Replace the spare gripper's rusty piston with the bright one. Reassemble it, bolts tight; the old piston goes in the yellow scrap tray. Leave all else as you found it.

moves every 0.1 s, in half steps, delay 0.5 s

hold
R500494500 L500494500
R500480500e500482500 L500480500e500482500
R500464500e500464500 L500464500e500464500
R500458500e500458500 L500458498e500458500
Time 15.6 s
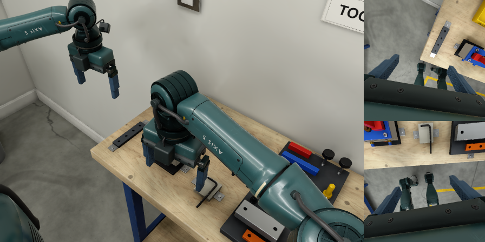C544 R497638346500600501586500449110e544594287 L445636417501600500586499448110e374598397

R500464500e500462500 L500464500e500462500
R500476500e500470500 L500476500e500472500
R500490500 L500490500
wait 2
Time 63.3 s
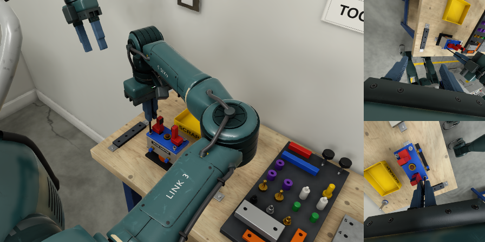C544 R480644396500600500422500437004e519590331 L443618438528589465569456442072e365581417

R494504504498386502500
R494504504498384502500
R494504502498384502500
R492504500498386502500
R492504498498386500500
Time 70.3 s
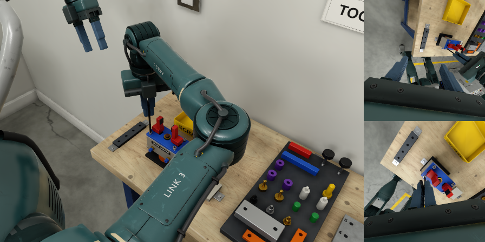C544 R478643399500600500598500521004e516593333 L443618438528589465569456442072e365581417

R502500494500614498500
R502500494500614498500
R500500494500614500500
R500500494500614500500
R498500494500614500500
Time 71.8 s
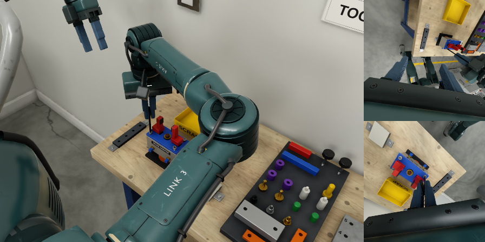C544 R479643396500600500401500489004e518587330 L443618438528589465569456442072e365581417

R498500506500616500500
R500500508500614500500
R500500506500606500500
R500506504500566498500
R500510502
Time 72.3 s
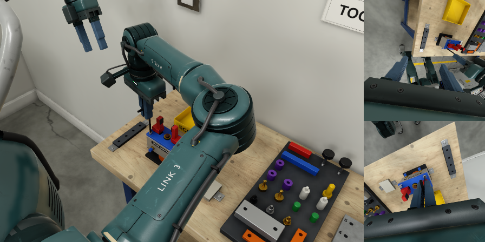C544 R477643396500600500444500583004e516583331 L443618438528589465569456442072e365581417

R500508500
hold
hold
R500502496500452500500
R502502494500402500500
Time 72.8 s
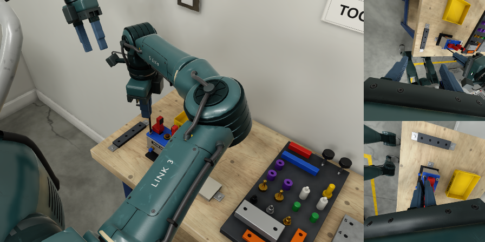C544 R477644398501600500524500597004e514580332 L443618438528589465569456442072e365581417

R502502494500384500500
R504504494500384500500
R506504496500384500500
R506504496500384500500
R506504498500384500500
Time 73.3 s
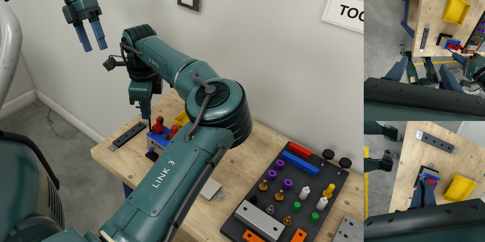C544 R477644397501600500499500600004e514581332 L443618438528589465569456442072e365581417

R508504498500382500500
R508504500500382500500
R506504502500384500500
R506504502500384500500
R506504504500382502500
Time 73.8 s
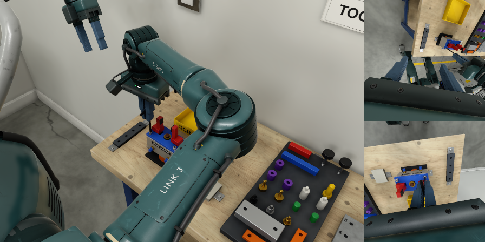C544 R478644396500600500411500545004e517585331 L443618438528589465569456442072e365581417

R504504506500382502500
R504504506500384500500
R502504506500384500500e496504504
R500504506500382502500
R498504506500382500500
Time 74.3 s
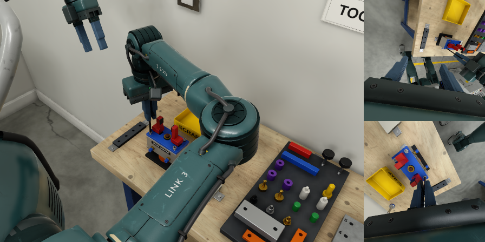C544 R480644396500600501414500450004e519588330 L443618438528589465569456442072e365581417

R496504506498384500500
R496504506498384500500
R496504504498382502500
R494504502498382502500
R494504500500384500500
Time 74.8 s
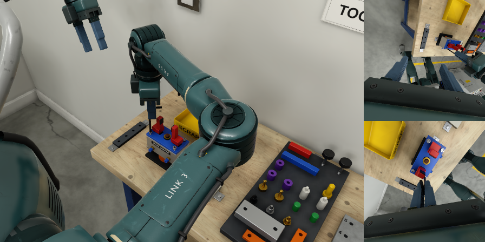C544 R481644398499600500517501402004e518590331 L443618438528589465569456442072e365582417

R492504500500384500500
R494504498498392500500
R496496498498438500500
R500490498498496500500
R504488498498554500500
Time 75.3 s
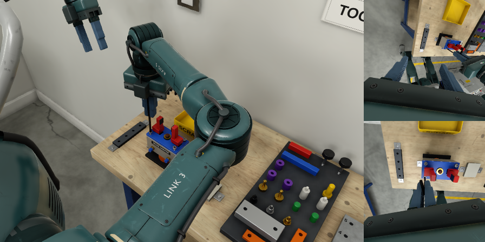C544 R479644399500600500596500471004e517592333 L443618438528589465569456442072e365581417

R504494500500594500500
R506498500500610498500
R506500498500614498500
R506500498500614500500e506488492
R504500496500614500500
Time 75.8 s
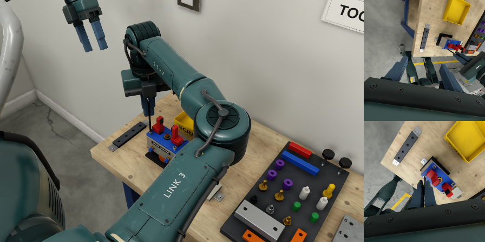C544 R479643399500600500598500520004e516593333 L443618438528589465569456442072e365581417

R504500494500614500500
R502500494502614500500
R500500494500614500500
R500500494500614500500
R498500494500614498500
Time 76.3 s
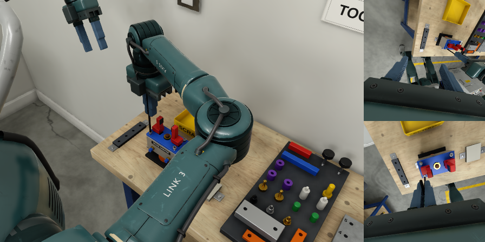C544 R480642398500600499574500433004e517590332 L443618438528589465569456442072e365581417

R496500494500614498500
R494500496500614500500
R496500496500614500500
R496500498500614500500
R494500500500614500500
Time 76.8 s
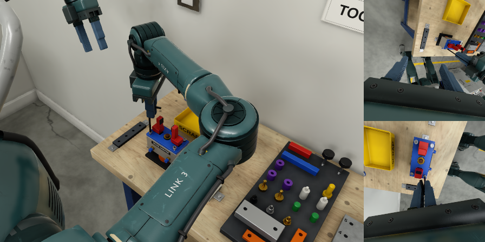C544 R481642397499600500464500407004e518588331 L443618438528589465569456442072e365581417

R492500500500614500500
R494500502500614498500
R494500504500614498500
R494500504500614500500
R496500504500614500500e490482502
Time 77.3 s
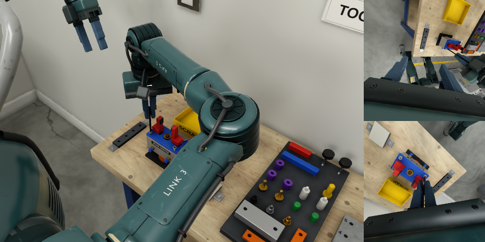C544 R479642396500600501401500489004e518586330 L443618438528589465569456442072e365581417

R498500506500614500500
R500500508500614500500
R500500506500606500500
R500506504500566500500
R500512500
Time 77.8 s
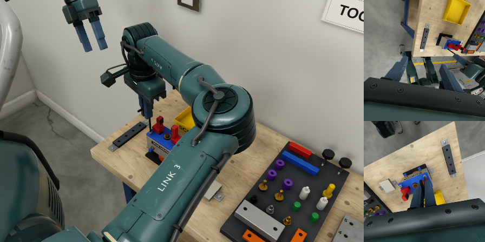C544 R478643396500600500435500576004e516583331 L443618438528589465569456442072e365581417

R500510500500504500500
hold
hold
R500502496500450500500
R500502494500400500500
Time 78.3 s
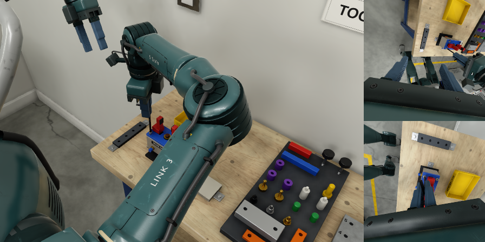C544 R477644398500600500524500597004e514579332 L443618438528589465569456442072e365581417

R502504494500384500500
R504504494500384500500
R506504494500384500500
R506504496500384500500
R506504498500384500500
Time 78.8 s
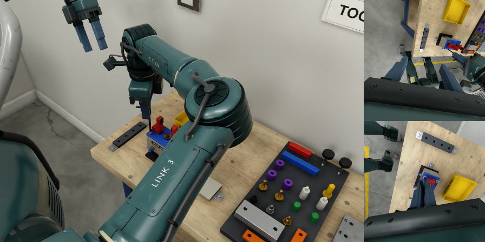C544 R477644397500600500499500600004e514580332 L443618438528589465569456442072e365581417

R508504498500384500500
R508504500500384500500
R506504502500384500500
R506504502500384500500
R506504504500384502500e502506500
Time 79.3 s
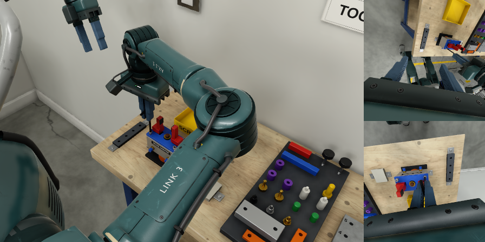C544 R478644396500600500410500545004e517584331 L443618438528589465569456442072e365581417

R504504506500384502500
R504504506500382500500
R502504506500382500500
R500504506498384500500
R498504506498384500500
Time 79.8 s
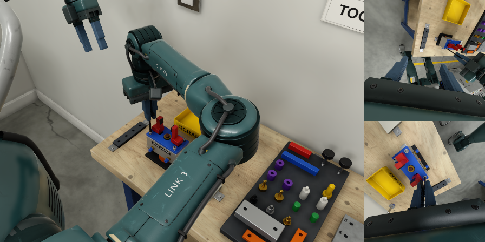C544 R480644396500600501414500450004e519588330 L443618438528589465569456442072e365581417

R498504506500384502500
R496504504498384502500
R494504504498382500500
R494504502498382500500
R494504502498384502500
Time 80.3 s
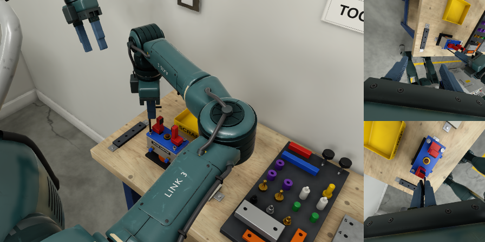C544 R480644398500600500517500402004e518590331 L443618438528589465569456442072e365581417

R494504500498384502500
R494504498498392500500
R496496498500440500500
R500490498500498500500
R504490498498554500500
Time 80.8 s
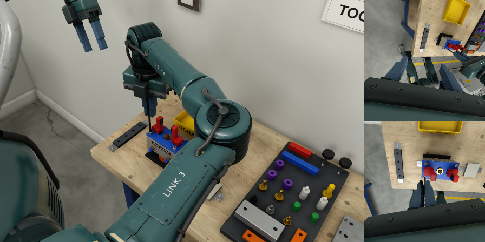C544 R479644399500600500596500471004e517592333 L443618438528589465569456442072e365581417

R506494500498594500500
R506498500500610500500
R506500498502614498500
R504500496500614498500e504490494
R504500496500614500500
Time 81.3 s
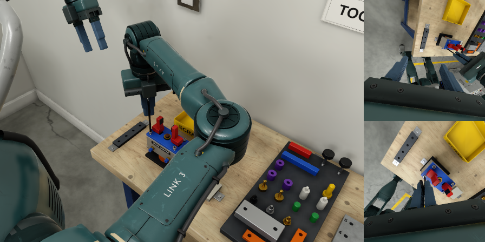C544 R478643399500600500597500526004e516592333 L443618438528589465569456442072e365581417

R504500496500614500500
R502500494500614500500
R500500494500614500500
R500500494500614500500
R498500494500614498500
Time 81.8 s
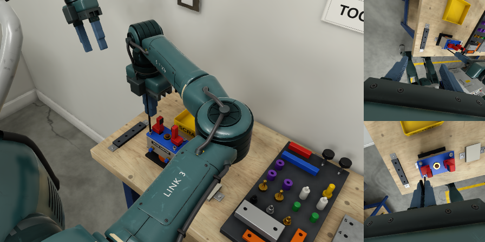C544 R480642398500600499566500425004e517590332 L443618438528589465569456442072e365581417

R496500494500614498500
R494500496500614500500e500482494
R496500496500614500500
R496500498500614500500
R494500500500614498500
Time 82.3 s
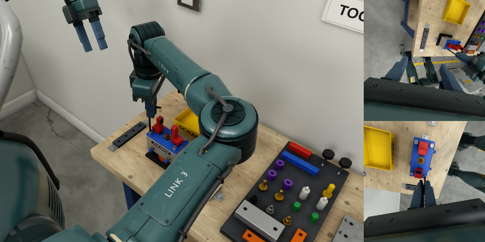C544 R481642397499600500464500407004e518588331 L443618438528589465569456442072e365581417

R492500500500614498500
R492500502500614500500
R494500504500614500500
R496500504500614500500
R498500504500614498500
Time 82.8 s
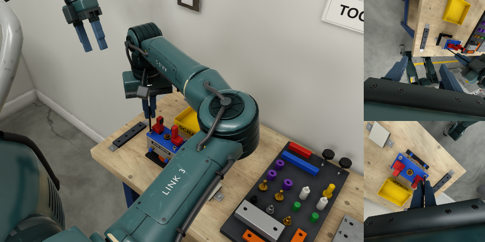C544 R479642396500600500401500489004e518585330 L443618438528589465569456442072e365581417

R498498506500614498500
R498500506500614500500
R500502506500606500500
R500506504500566500500
R500510502500524500500
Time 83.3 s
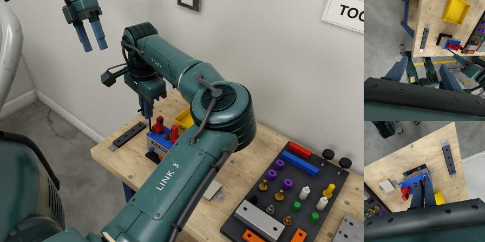C544 R478643396500600500435500576004e516581331 L443618438528589465569456442072e365581417

R500510500
hold
hold
R500502496500450500500
R500502494500400500500
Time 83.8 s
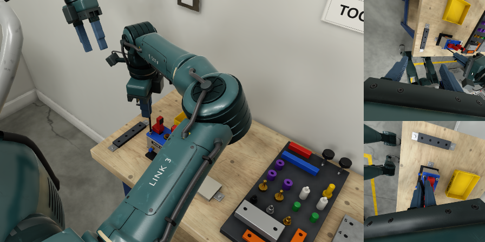C544 R477643398500600500524500597004e513578331 L443618438528589465569456442072e365581417

R502502494500384500500
R504504494500384500500
R506504494500384500500
R506504496500382500500
R506504496500382500500
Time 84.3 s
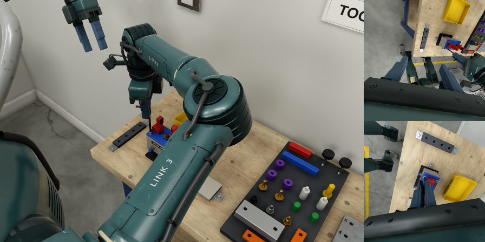C544 R477644397501600500500500600004e514579331 L443618438528589465569456442072e365581417

R508504498500384500500
R508504500500384502500
R508504502500382502500e504508500
R506504502500382500500
R504504504500384500500
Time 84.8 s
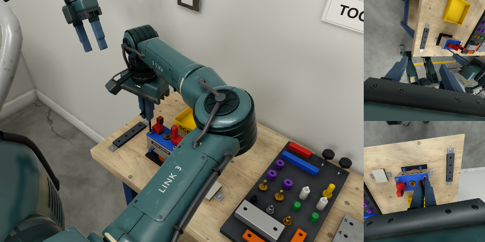C544 R478644396500600500411500545004e517583331 L443618438528589465569456442072e365581417

R504504504500384500500
R504504506500382502500
R502504506500382502500
R500504506500382500500
R498504506500382500500
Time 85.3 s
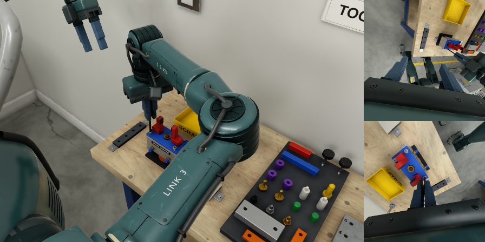C544 R480644396500600500419500441004e518586330 L443618438528589465569456442072e365581417

R498504506498384500500
R496504504498384502500
R496504504498382502500
R494504502500382500500
R494502500500392500500
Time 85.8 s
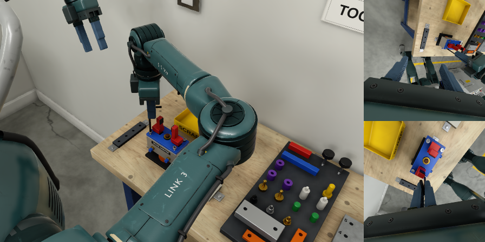C544 R481644398500600500516500401004e518589331 L443618438528589465569456442072e365581417

R496496500498440500500
R500486500498496500500
R502482498500550500500
R504486498500590500500
R504488498500604500500e502482494
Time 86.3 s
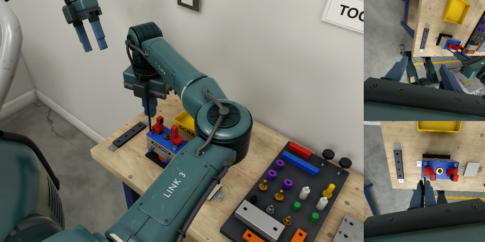C544 R479643399500600500595500469004e517591333 L443618438528589465569456442072e365581417

R504488500500606500500
R502488502500608500500
R502490504500608500500
R500494506500608500500
R500498506500608498500
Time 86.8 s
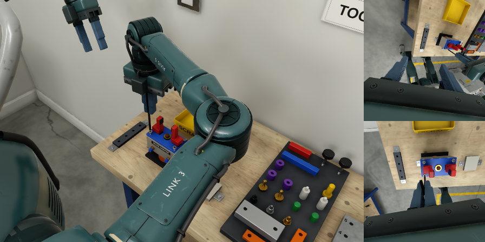C544 R480640399500600499581500441004e516590333 L443618438528589465569456442072e365581417

R502500508500608498500
R502500508500608500500
R502500508500606500500
R504498508500606498500
R504500508500608498500
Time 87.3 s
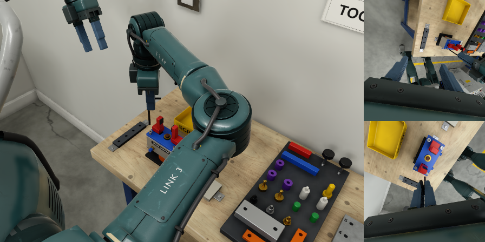C544 R480638399499600500492500400004e516586332 L443618438528589465569456442072e365581417

R504500508502608500500
R506500506502608500500
R508500506500608500500
R508500506500608500500
R506502506500608500500
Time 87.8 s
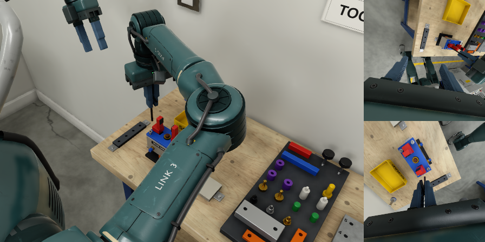C544 R481638402500600500415500447004e514584333 L443618438528589465569456442072e365581417

R508502506500606500500
R508502504500606500500e492486502
R504504504500608500500
R502504506500608500500
R502504506498608500500
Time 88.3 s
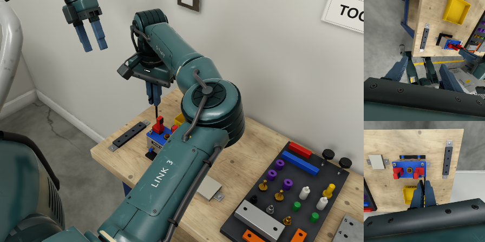C544 R482638403500600501411500545004e512582333 L443618438528589465569456442072e365581417

R502504504500600500500
R502502504500562500500
hold
hold
R498500498500500500500
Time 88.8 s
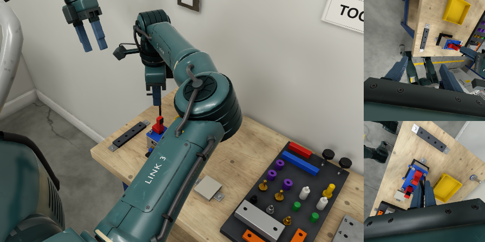C544 R484639405500600500503500600004e510580334 L443618438528589465569456442072e365581417

hold
R500500500
R500502500500494500500
R500514500500472498500
R498526498500454498500
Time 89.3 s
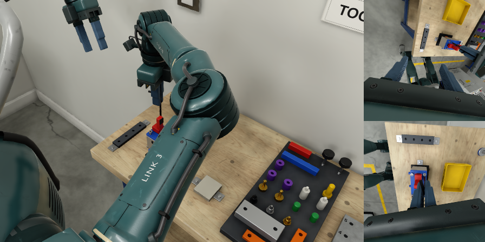C544 R484640406500600500540500592004e509579334 L443618438528589465569456442072e365581417

R498526498500466500500
R500518500500488500500
R500510500500498500500
hold
hold
